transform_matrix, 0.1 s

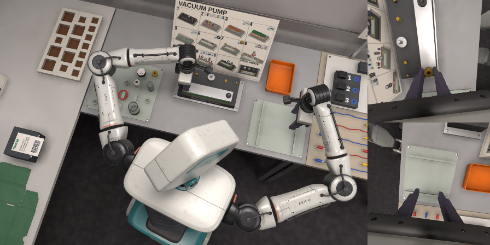R 489 -277 982, 0 0 -100, 98 22 0, 56. L 451 177 943, 0 0 -100, -96 -28 0, 27. Base. Camera -69 -76 2267, 26 14 -96, 45 -89 -1
right matrix: -0.221 0.975 -0.004 0.489 0.975 0.222 0.001 -0.277 0.002 -0.003 -1.000 0.982; gripper: 0.056
left matrix: 0.278 -0.961 0.001 0.451 -0.961 -0.278 -0.003 0.177 0.003 0.000 -1.000 0.943; gripper: 0.027
base: 0.000 0.000 0.000

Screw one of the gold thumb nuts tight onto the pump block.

right matrix: -0.221 0.975 -0.003 0.490 0.975 0.221 0.003 -0.277 0.003 -0.003 -1.000 0.982
left matrix: 0.072 -0.997 0.000 0.451 -0.997 -0.072 -0.003 0.177 0.003 0.000 -1.000 0.942; gripper: 0.000
